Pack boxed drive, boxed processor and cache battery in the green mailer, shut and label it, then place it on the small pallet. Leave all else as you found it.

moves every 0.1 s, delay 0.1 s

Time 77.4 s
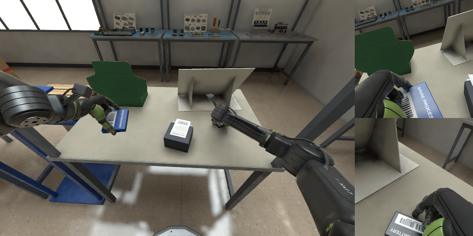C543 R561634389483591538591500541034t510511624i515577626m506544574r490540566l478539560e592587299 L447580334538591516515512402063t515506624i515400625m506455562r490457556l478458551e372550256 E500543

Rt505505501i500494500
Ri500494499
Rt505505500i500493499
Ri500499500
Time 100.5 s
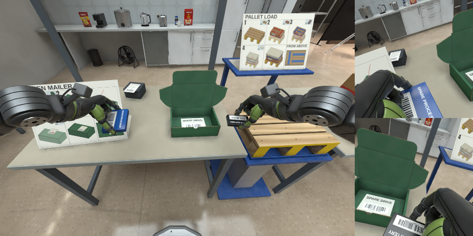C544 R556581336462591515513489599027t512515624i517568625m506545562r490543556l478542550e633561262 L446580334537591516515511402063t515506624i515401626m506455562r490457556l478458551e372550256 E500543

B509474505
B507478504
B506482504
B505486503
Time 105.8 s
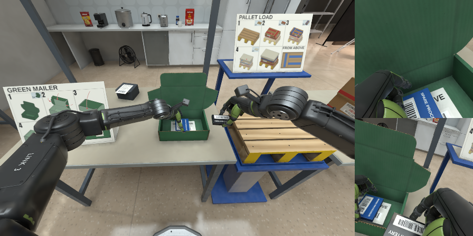C544 R540592349461592508506494600027t512515624i517568625m506545562r490543556l478542550e621570278 L505617375541591502505500400072t515513623i515396624m506457571r490459561l478460555e422565308 E500543

R464521528498497501500 L480455482e474473493
R464522527498497501500 L471461476501500500500l500500504
R464522528498496501500 L463468473501499500500r500500502
R464522530498496501500 L458475471501498500500
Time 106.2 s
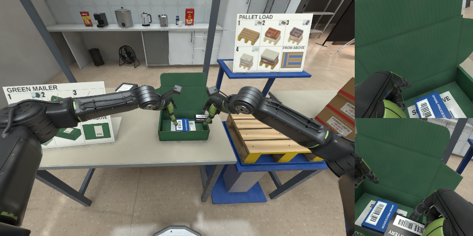C544 R526601361459591502501498600027t512515624i517568625m506545562r490543556l478542550e607576292 L494602367541591504506502400070t515512623i515396624m506457574r490460565l478461559e408556302 E500543

R467520528498497500500e466507523 L457479470502498501500
R480512516499498500500e479502514 L457481470502498501500
R494502504 L457480470502498501500
R501498499 L458480469502498501500
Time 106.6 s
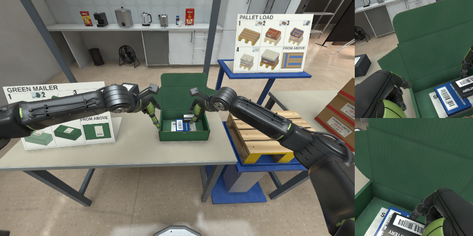C544 R517607368459591498497501600027t512515624i517568625m506545562r490543556l478542550e598578298 L475593354540591509509506401071t515512623i515396624m506457574r490460566l478461560e391552288 E500543

L458480469502498501500
L457481470502498501500e468493454
L457481471502498501500
L457481471502498501500
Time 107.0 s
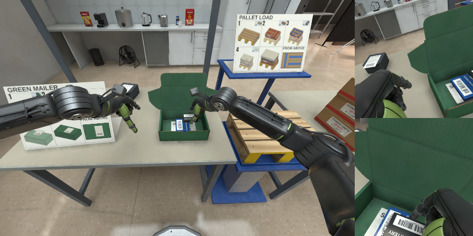C544 R517607368458591499498500600027t512515624i517568625m506545562r490543556l478542550e598578298 L457585341538591514513510401071t515512623i515396624m506457574r490460566l478461560e377550268 E500543

L461482472502498500500
L476489482
hold
L501499500
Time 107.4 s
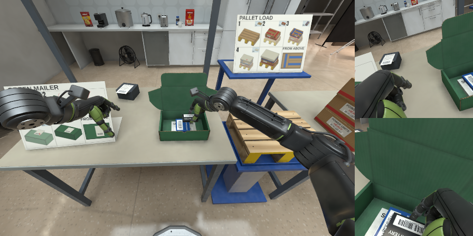C543 R517606369459591499498500600027t512515624i517568625m506545562r490543556l478542550e599578299 L446580334538591517515512402071t515512623i515396624m506457574r490460566l478461560e371551254 E500543

hold
hold
hold
hold
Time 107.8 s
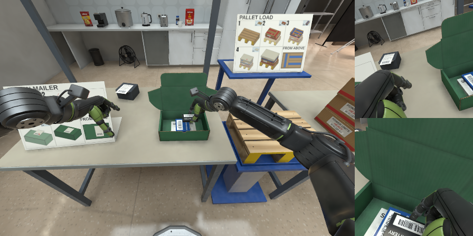C544 R517607368458591499498500600027t512515624i517568625m506545562r490543556l478542550e598578298 L446580333538591516514511402071t515512623i515396624m506457574r490460566l478461560e371551254 E500543

R502497499 L501498498500500501500
hold
hold
hold
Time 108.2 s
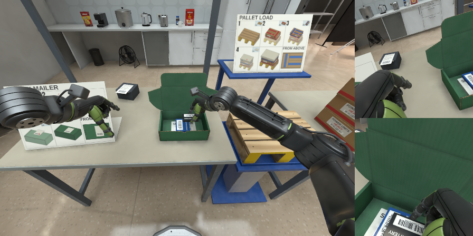C544 R517606369458591499498500600027t512515624i517568625m506545562r490543556l478542550e598578298 L446580333537591516514511402071t515512623i515396624m506457574r490460566l478461560e371551254 E500543

L501499499
R496504503
R485516513
R479526518
R482532513
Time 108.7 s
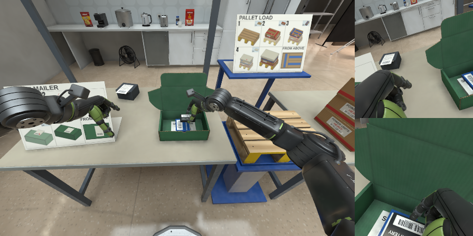C544 R511613374458591499498500600027t512515624i517568625m506545562r490543556l478542550e592581301 L446580333537591516514511402071t515512623i515396624m506457574r490460566l478461560e371551254 E500543

R489533506
R496528501
R500520499
R501509499
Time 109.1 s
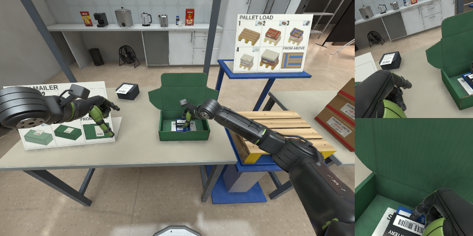C544 R508624376458591499498500600027t512515624i517568625m506545562r490543556l478542550e588587301 L446580333537591516514511402071t515512623i515396624m506457574r490460566l478461560e371551254 E500543

hold
hold
hold
hold
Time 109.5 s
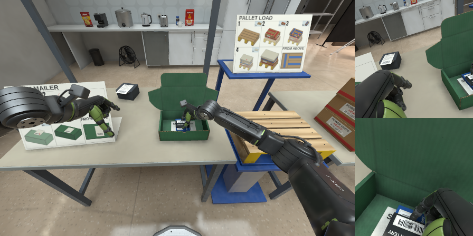C543 R508624376458591499498500600027t513514624i517568625m506545562r490543556l478542550e587587301 L446580334538591516514511402071t515512623i515396624m506457574r490460566l478461560e371551255 E500543

R501505498
hold
hold
hold
hold
hold
Rt502527494
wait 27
Rt501527494
hold
hold
hold
hold
hold
hold
hold
hold
Rt501526495i502476492 L502499503500500499500t500498501i500501501
Rt500513499i500488497 L504501523498499497500t500482501i500512501
R501503499t500499500i500501500 L507502544496499495500t500483501
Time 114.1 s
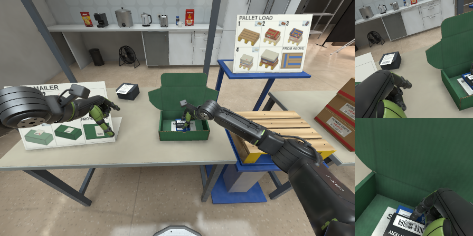C543 R508624376458591499498500600027t512515624i517568625m506545562r490543556l478542550e587587302 L446580336539591516515511402068t515511623i515397625m506457574r490460566l478461560e372551258 E500543

Rt500497500i500502500 L509503554496499494500i500513500e516495539
R502501498t500495500i501504500 L509503555496498494500t500488500i500512500
R502498497t501490500i500514500m500499503r500499502l500499502 L509502554496498494500t500485500i500512500
R502492497t502477499i500528499m500499506r500499504l500499503 L508502553496498493500t500485500i500512500
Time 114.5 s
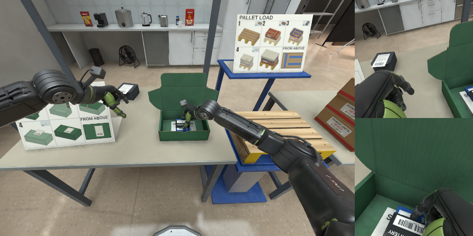C544 R508624376458591499498500600033t513511624i517573626m506545563r490543556l478542551e588586301 L449582358546588510517502402038t515490624i515416625m506457574r490460566l478461560e381549275 E500543

R505475496t503472497i499528499m500500507r501497505l501498506e507488502 L508502553497498493500t500490500i500512500
R509459493t502484498m500500506r500499506l501500504e513480502 L508503553497498494500t500499500i500504500
R514453487503499500500t501496499i499508498m500500505l500500502e520480498 L509502554496498494500t500491498i501511498m500500498r500499498l501500498
R517454481507499500500t500503501m500499504r500501503l500500502 L508502550496498494500t500501500i500501500m500500501r500499500l501500500
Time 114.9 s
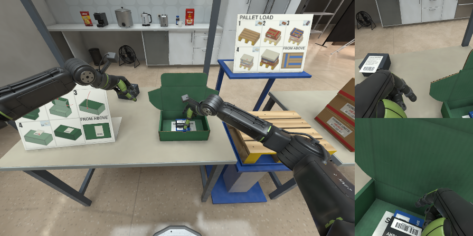C544 R511612373458591500498499600074t515485622i516604624m506544571r490540563l478540556e594580300 L453584382555583505519494402022t515479624i515427625m506457574r490460566l478461560e394551291 E500543

R512455478515498499500r500500502 L506500530t501493499i501509499m500499500r500500499l500500499
R504456477522497498500r500500502 Lt500503501i500497501m500499502r500500501l500500501
R499460479525497498500l500500501 L499498499501499500500t500491498i500508498m500500499r500500499l500500499
R496465484526497498500 Lt499502501i499497501m500500501r500500501l500500501
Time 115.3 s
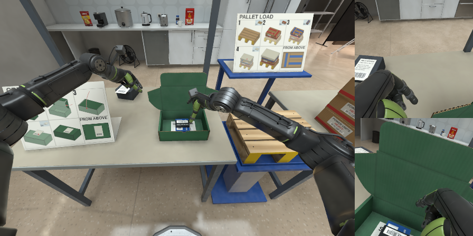C544 R515593365460589522495473596071t515488623i516603625m506543574r490541565l478540558e603577295 L454584393558581503520490403016t516475624i516432625m506456574r490460565l479461559e400552297 E500543

R496470493526497498500l501500501
R497475501526497498500e505507493
R498479510526497498500l501499501 Lt500502500
R498483517526497498500r500499500
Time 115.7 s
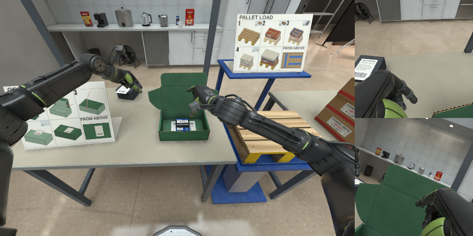C544 R514580365460574554490438578071t515488623i516603625m506543574r490541566l479540559e605581292 L454584393558581504520490403017t515476625i515430626m506456574r490460566l478461560e401552297 E500543

R498486525526497498500
R498489531526497498500
R497491534527497499500
R498493532525497498500e471535498
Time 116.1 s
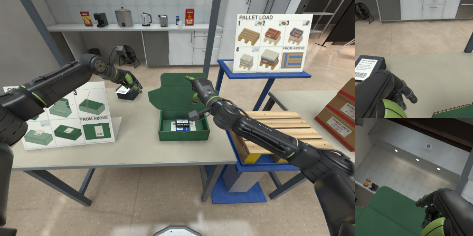C544 R513573378459549577486413548071t515488623i516603625m506543574r490540566l479539560e599592291 L454584393558581504520490403018t515476624i515430626m506456574r490460566l478461560e400552297 E500543

R499499519515499498500e479523499
R500501506
hold
hold
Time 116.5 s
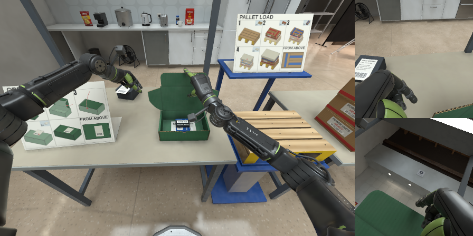C544 R513571385459534584484406531071t515488623i516603625m506543574r490540566l479539560e594597290 L454584393558581504520490403018t515476624i515430626m506456574r490460566l478461560e400552297 E500543

hold
L501499499
R501500500
R501500500 L502499499
